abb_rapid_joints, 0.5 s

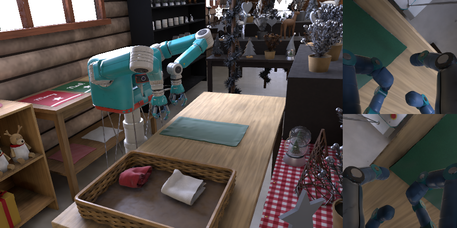R joints 105 40 -102 137 83 -62 117, 266 -105 888, 4 0 -100, 100 0 4, 37, tips 0 -27 120, 19 0 91, 0 23 123, -19 0 91. L joints 103 40 -100 137 83 -66 118, 265 111 888, 5 3 -100, -100 0 -5, 37, tips 0 27 120, 19 0 91, 0 -23 123, -19 0 91. Torso joints 416. Base. Camera 988 -1302 1445, -45 82 -36, 89 46 -7
T_ROB_R: MoveAbsJ [104.8,39.8,-101.8,137.0,83.4,-62.0,117.1], vmax, fine, tool0;
T_ROB_R: g_MoveTo 37.1;
T_ROB_R: Set_thumb [0.0,-27.2,120.5];
T_ROB_R: Set_index [19.1,0.0,90.9];
T_ROB_R: Set_middle [0.0,23.3,123.0];
T_ROB_R: Set_ring [-19.1,0.0,90.9];
T_ROB_L: MoveAbsJ [103.3,39.5,-100.2,137.3,83.4,-65.9,117.8], vmax, fine, tool0;
T_ROB_L: g_MoveTo 36.6;
T_ROB_L: Set_thumb [0.0,26.9,120.4];
T_ROB_L: Set_index [19.3,0.0,91.1];
T_ROB_L: Set_middle [0.0,-23.0,123.2];
T_ROB_L: Set_ring [-19.5,0.0,91.1];
Set_torso [416.3];
Set_base [0.0,0.0,0.0];

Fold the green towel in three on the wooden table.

T_ROB_R: MoveAbsJ [104.7,39.0,-102.6,137.1,79.9,-62.7,119.4], vmax, fine, tool0;
T_ROB_R: g_MoveTo 37.3;
T_ROB_R: Set_thumb [0.0,-26.7,120.5];
T_ROB_R: Set_index [19.2,0.0,90.9];
T_ROB_R: Set_middle [0.0,23.4,123.0];
T_ROB_R: Set_ring [-19.2,0.0,90.9];
T_ROB_L: MoveAbsJ [102.5,40.4,-100.8,137.5,80.2,-65.3,118.0], vmax, fine, tool0;
T_ROB_L: g_MoveTo 36.2;
T_ROB_L: Set_thumb [0.0,27.0,120.4];
T_ROB_L: Set_index [19.2,0.0,91.5];
T_ROB_L: Set_middle [0.0,-22.9,123.5];
T_ROB_L: Set_ring [-19.6,0.0,91.0];
